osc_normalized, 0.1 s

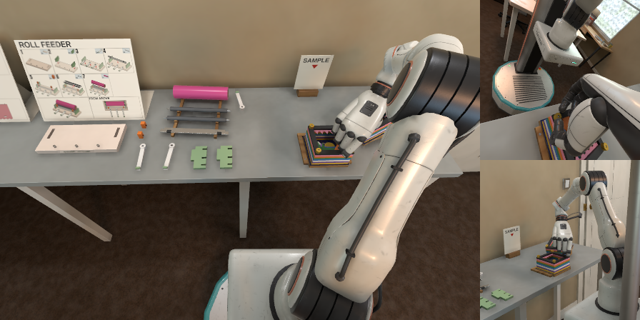R 493 -215 859, 1 0 -100, -71 70 0, 6, tips 24 46 154, 25 87 157, 9 61 103, -14 57 92, -31 56 82. Base. Head 0 54. Camera 14 155 1473, 58 0 -81, 0 -100 0

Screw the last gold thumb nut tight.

[0.000, -0.003, 0.001, 0.001, 0.001, 0.111, 0.91, 0.000, 0.000, 0.000, 0.000, 0.000, 0.000, 0.000, 0.000, 0.000, 0.000, 0.000, 0.000, -0.003, -0.006, 0.006, 0.000, 0.000, 0.000, 0.000, 0.000]
